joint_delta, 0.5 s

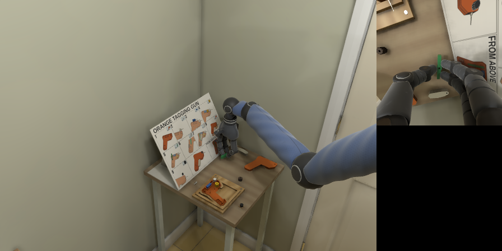R joints 23 26 47 57 -40 -90 26, 647 -868 48, 2 -1 -100, 78 -62 2, 7, tips 0 -16 177, 15 13 179, -15 13 178. Torso joints 932. Base. Camera 372 378 1056, 30 -78 -56, -94 -35 -1

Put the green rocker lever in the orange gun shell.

R503499505505497489499493t500502499i500499499m500499499
